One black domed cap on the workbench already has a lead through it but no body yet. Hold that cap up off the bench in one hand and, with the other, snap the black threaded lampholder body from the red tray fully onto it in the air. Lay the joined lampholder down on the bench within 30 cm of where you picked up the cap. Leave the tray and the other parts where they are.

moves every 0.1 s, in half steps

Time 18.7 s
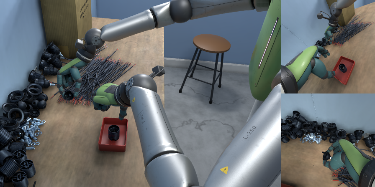C537 R447656449511583446403521512017t515525624i516567625m506545563r490543556l478542551e544589497 L489638409497598520578515439062t515492624i524415625m506415625r490460566l479461560e528591299

R513494520493496493500 L506536538465512508500
R514494522495496495500 L506538536465512508500
R513492520495496495500 L507542529469510507500
R513492520493496495500 L506546523473508506500
R511492518495496495500 L502546514483506505500
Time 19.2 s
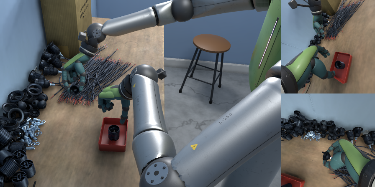C537 R451654454518579442404527507017t515525624i516567625m506545563r490543556l478542551e546589500 L490650416491599491571500429062t515492624i524415625m506415625r491460566l479461560e519597316

R511494516495498497500 L501540508e499512516
R505494507498500498500 L500524502
R503498504
Rt504527491 L500502500
hold
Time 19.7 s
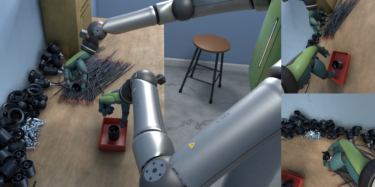C537 R452653456519578441404528506017t516525624i516567625m506545563r490543556l478542551e547589502 L490654417490599490570500429062t515492624i524415625m506415625r491460566l479461560e519599318

hold
hold
hold
hold
hold
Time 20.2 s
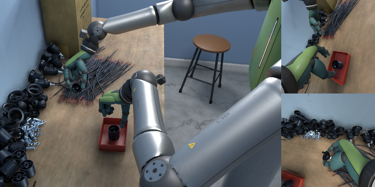C537 R452653456519578441404528506017t516525624i516567625m506545563r490543556l478542551e547589502 L490654417490599490570500429062t515492624i524415625m506415625r490460566l479461560e519599318

hold
hold
hold
hold
hold
